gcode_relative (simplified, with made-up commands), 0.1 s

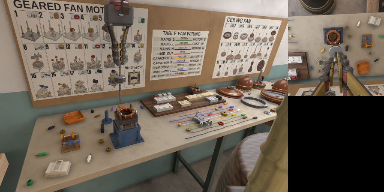R 427 462 338, 1 2 -100, -42 91 1, 7. Camera -174 368 459, 91 -1 -41, 1 -100 4

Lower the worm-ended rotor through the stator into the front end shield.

G91 G1 X-6.5 Y-6.0 Z-11.2 A0.0 B0.0 C0.0 S0.2
